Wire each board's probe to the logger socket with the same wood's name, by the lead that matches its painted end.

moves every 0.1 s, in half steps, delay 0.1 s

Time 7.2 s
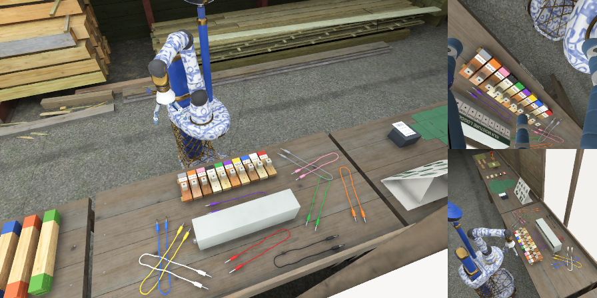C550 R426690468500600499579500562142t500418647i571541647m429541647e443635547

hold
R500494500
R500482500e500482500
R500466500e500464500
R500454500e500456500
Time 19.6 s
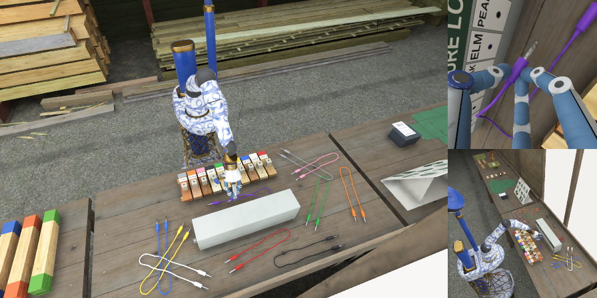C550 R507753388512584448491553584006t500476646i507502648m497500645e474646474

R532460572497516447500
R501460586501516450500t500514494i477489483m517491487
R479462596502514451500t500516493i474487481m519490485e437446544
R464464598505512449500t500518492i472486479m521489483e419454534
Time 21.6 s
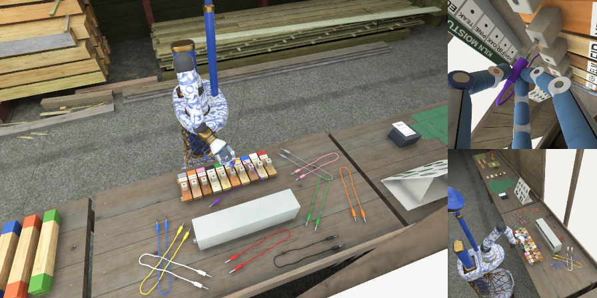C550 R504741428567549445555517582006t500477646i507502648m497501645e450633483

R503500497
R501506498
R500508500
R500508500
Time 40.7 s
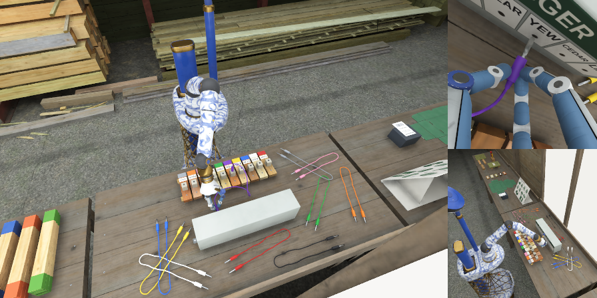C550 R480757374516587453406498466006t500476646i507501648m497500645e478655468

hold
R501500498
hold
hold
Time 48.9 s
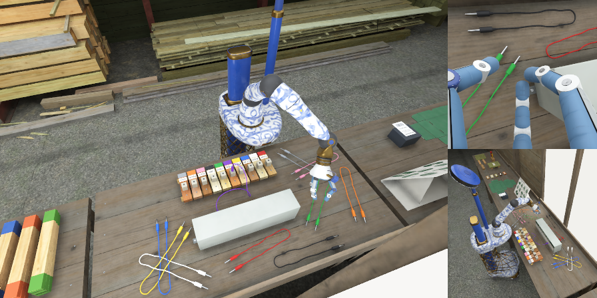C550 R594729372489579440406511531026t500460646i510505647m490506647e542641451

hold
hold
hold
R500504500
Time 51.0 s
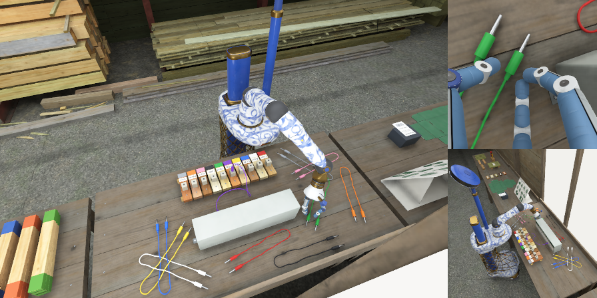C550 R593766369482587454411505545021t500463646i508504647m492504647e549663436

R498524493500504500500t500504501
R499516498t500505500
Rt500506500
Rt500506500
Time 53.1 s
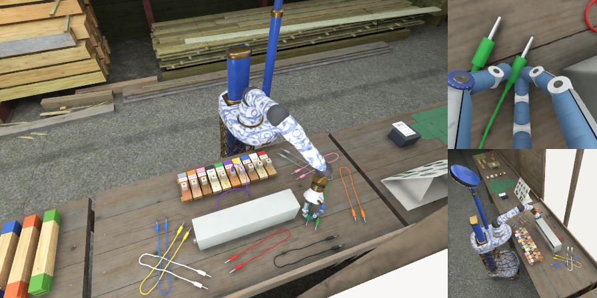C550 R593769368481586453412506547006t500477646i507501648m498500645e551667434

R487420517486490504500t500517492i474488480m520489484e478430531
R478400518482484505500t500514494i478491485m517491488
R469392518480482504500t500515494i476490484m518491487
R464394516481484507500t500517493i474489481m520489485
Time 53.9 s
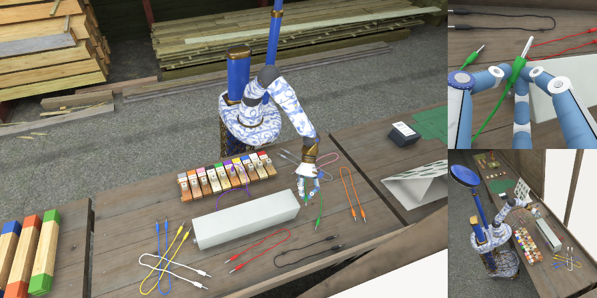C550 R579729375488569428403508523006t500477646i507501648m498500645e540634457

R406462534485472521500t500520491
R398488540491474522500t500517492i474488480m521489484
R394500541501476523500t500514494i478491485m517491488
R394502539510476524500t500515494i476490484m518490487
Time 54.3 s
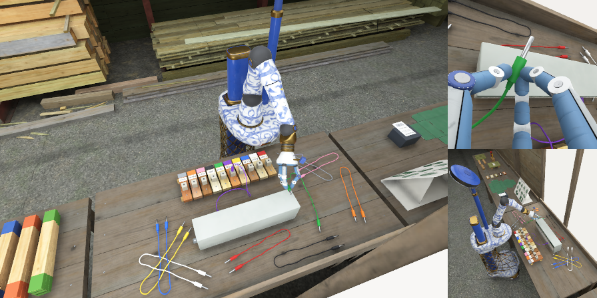C550 R558722383494560421400493503006t500477646i507501648m498501645e532623474

R395514537518476522500t500517493i474488481m520489485
R402532533525478520500t500519491i472487478m523488482
R416556529528482517500t500520490i471487477m524487481
R430576523529486515500
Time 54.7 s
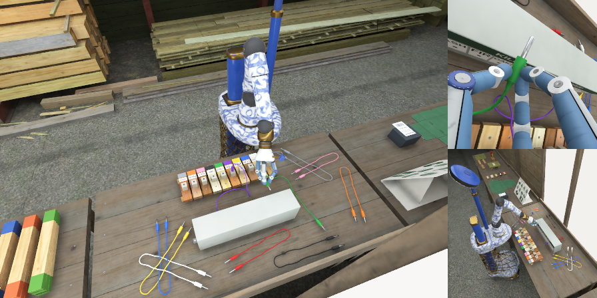C550 R536727390497571429404478483006t500477646i507501648m498501645e526619484

R441592516528488513500
R453598509524490509500
R468588501517494505500
R481572492510496503500e466542440
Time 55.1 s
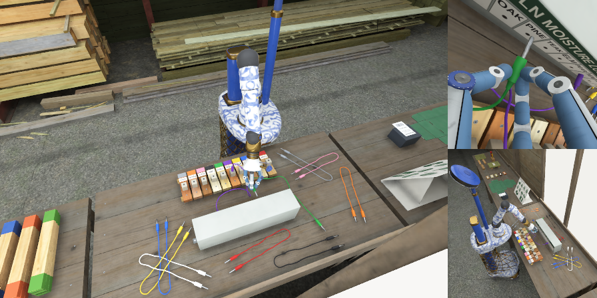C550 R524747394496583444408475470005t500477646i507501648m498501645e519625472

R491552489e472536454
R500534487e485526466
R502516492t500517492i474488480m521489484e495514482
Rt500514494i478490485m517491488e499504496
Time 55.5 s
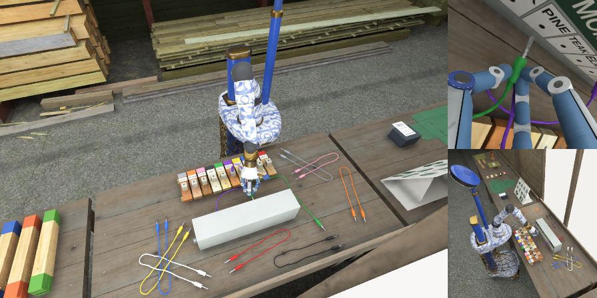C550 R523758391496584446408475468005t500477646i507501648m498501645e514633462

hold
hold
R501496498500502500500t500514494
R500494494
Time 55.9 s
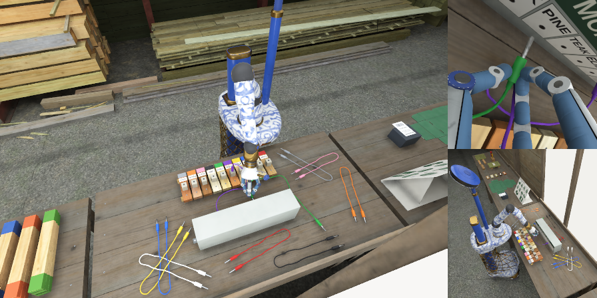C550 R523758391496584446408475469006t500477646i507501648m498501646e514633461

R501494490500502500500
R502494486
R503496484
R505498485
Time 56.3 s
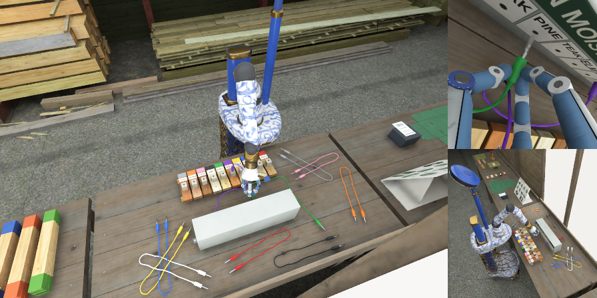C550 R523756388495584446408475470006t500477646i507501648m498501646e516633461

R503500489
R502500492
hold
hold
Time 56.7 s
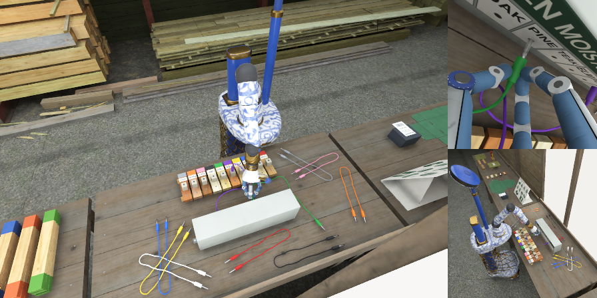C550 R524757386495584446408475470006t500477646i507501648m498501646e518633460

R500500500
hold
R501500498t500517492i474488481m520489484
R502500492t500522489i468485474m526486478
R505498485t500523488i468485472m527485476
R508500481
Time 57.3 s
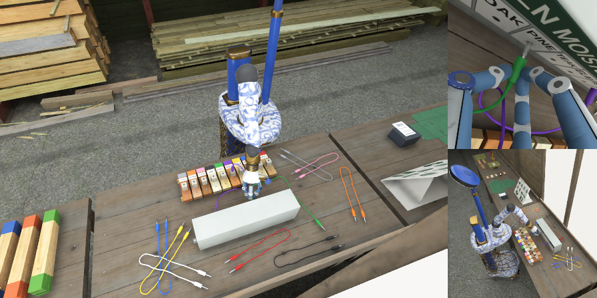C550 R524757385495584446408475470005t500477646i507501648m498501645e518634459

R506500479t500524487i466484470m528484474
R507500477t500527485i463482465m531483469
R506500479t500530483i461481461m534481465
R507498477t500531481i460480458m535481462
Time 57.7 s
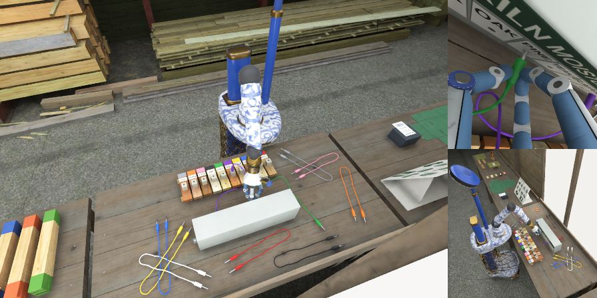C550 R525757382495584446408476469005t500478646i506501647m497501645e521635457

R508500475
R508500475
hold
Rt500530482
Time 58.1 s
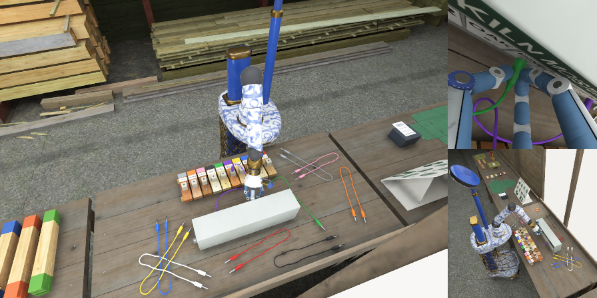C550 R526757380495584446408476469004t500479645i506501647m497501645e523635456

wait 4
R501500496
R499500504
R498500506
hold
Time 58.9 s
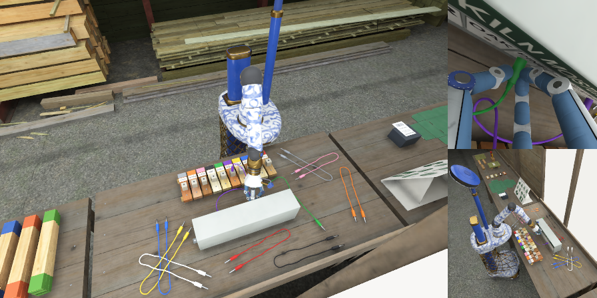C550 R526757380495584446408475469004t500479645i506501648m498501645e522635457

hold
Rt500495498i489496491m506497494
Rt500483499i504505499m492505501
R499498502500500500500t500484498m492505502
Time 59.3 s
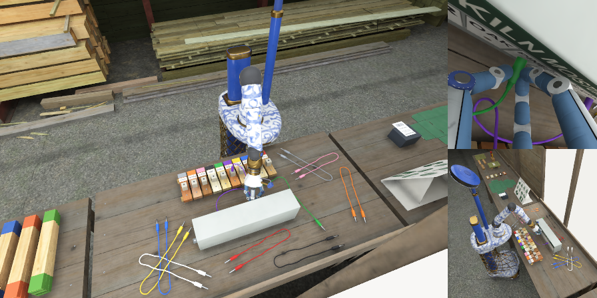C550 R526757380495584446408475470005t500477645i507501648m498501645e522635457

Rt500480500
Rt500492501
Rt500499502
Rt500504502
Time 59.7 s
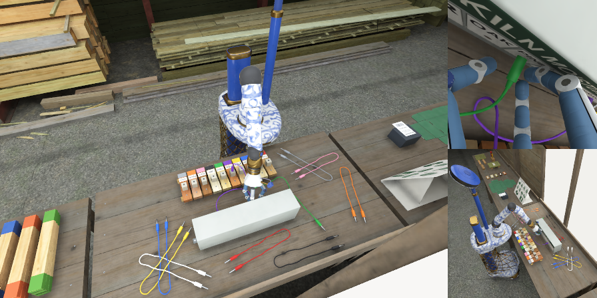C550 R526756381495584446408475470028t500456644i510505647m490505647e522635457

hold
hold
hold
hold
R498476512
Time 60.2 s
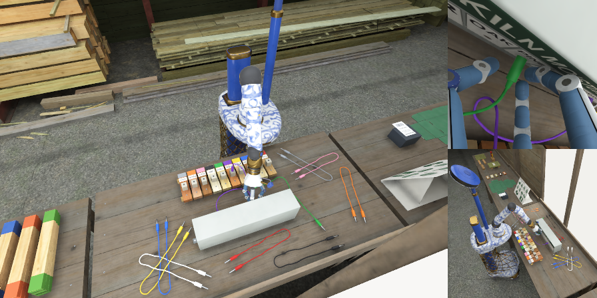C550 R526756381495584446408475470026t500460646i510506647m490505647e522635457

R501450523
R508428521
R513414512
R532412497502498499500
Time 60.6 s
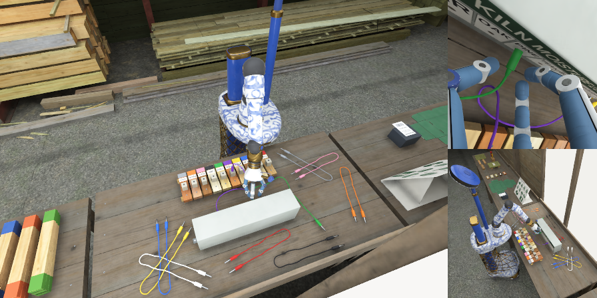C550 R526747384495584445408475470026t500460646i510506647m490505647e527628465

R559416484504496493500e601484547
R582436471505494489500
R594466466505492489500
R605488463505490489500
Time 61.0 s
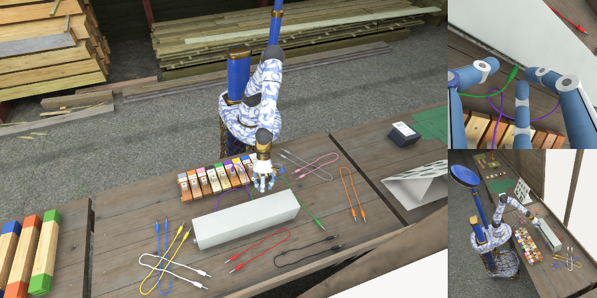C550 R539730382502585448408481466026t500460646i510506647m490505647e546624475

R610496462505490489500
R610500462505490489500
R609500464504490487500
R607502464504492487500
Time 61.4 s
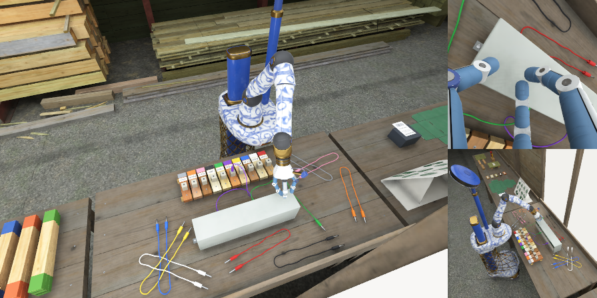C550 R563728374512587452409490459026t500460646i510506647m490505647e556629471

R605504463504492487500
R601524464504492487500
R593548468503490489500
R572574476501492490500
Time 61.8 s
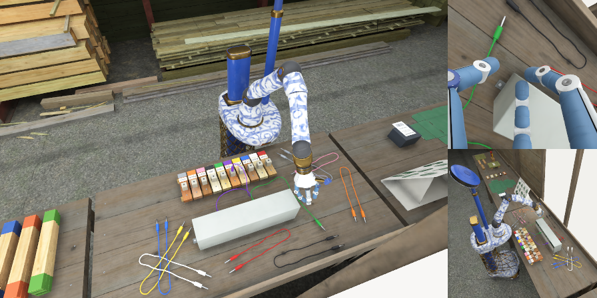C550 R586730366523587457411500453026t500460646i510506647m490505647e564637464

R544596484500496494500
R526598491
R514588494
R507566498
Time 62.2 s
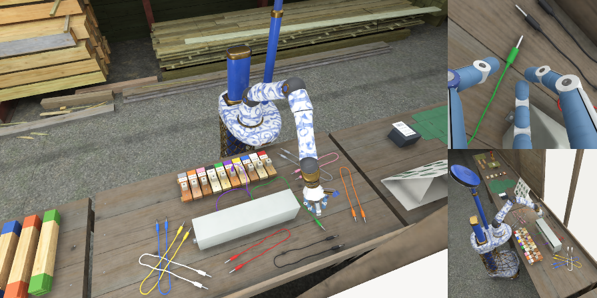C550 R599749363528587460413505450026t500460646i510506647m490505647e568649453

R502546499
R500526500
hold
R499502502
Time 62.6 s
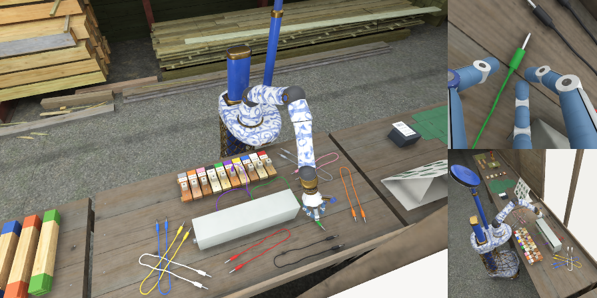C550 R600760362528587459413505450026t500460646i510506647m490505647e568654449

hold
Ri499500500m501500500
R502512494t500504501i495498500m505498500
R507530485501502498500
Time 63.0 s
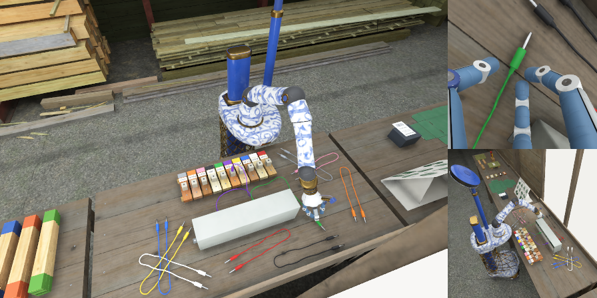C550 R600761362528587459413505450026t500460646i510506647m490506647e568654448

R510538482501504498500t500505500i495497500m505497500
R508536486t500506500i496497500
R505528491500502500500t500506500m503498499
R501520496t500505500
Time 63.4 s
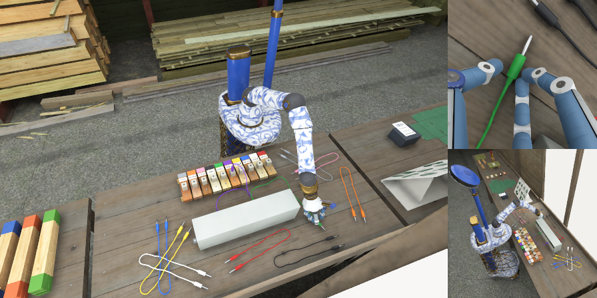C550 R602768359528587459413505452017t500466647i507503648m493503648e569661445

R501514498t500506500
R500512500t500506500
hold
Rt500507499
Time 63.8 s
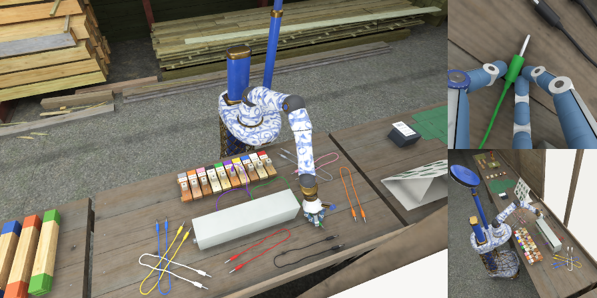C550 R602769359528587459412506452012t500471647i509503649m497501646e569663444

Rt500507499
Rt500507499
Rt500503499i493498497m500501500
Rt500510496i483493490m509495494
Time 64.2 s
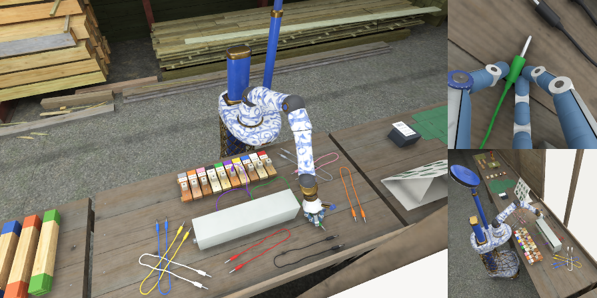C550 R602769359529586459412506452010t500473647i509503649m497501646e569662444

Rt500517492i475488482m517490487
Rt500521490i471485477m522488482
Rt500520491m522489483
R498496501t500519492i472487479
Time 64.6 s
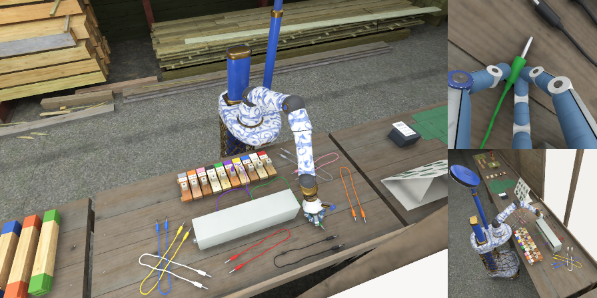C550 R602769358529586459412506452006t500476646i507500648m497500644e569663444

R494472506
R495436509499508498500t500515494i475489483m518491487
R495406509494518494500t500512495i478491486m515492490
R498396506492522491500t500513495i477490485m516492489
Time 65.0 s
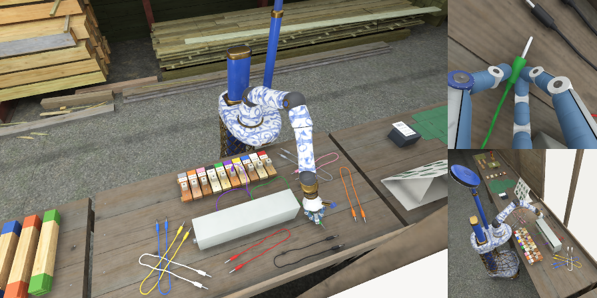C550 R601760360528586457410507456006t500477646i507501648m497500645e569654450

R499396502493524488500t500516494i475489482m519490487
R499406502493524488500t500518492i473488479m521489484
R499420502491524487500i472487478m522489483
R502440501493520488500t500516493i474488481m520490485
